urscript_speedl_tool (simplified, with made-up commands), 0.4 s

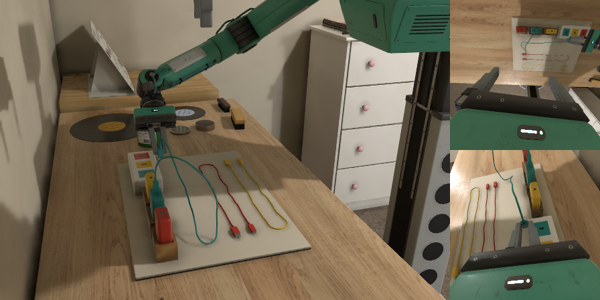R -173 476 1094, 20 63 -75, -96 0 -27, 15. L -40 102 842, 0 100 0, -14 0 99, 110. Base. Camera 591, 0 40 92, 100 0 0

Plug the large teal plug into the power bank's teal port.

right: speedl(in_tool([0.000, 0.023, 0.000, 0.00, 0.00, 0.00]), a=5)
right: rq_move(255)
left: speedl(in_tool([0.000, 0.000, 0.000, 0.00, 0.00, 0.00]), a=5)
left: rq_move(0)
set_base([0.000, 0.000, 0.000])
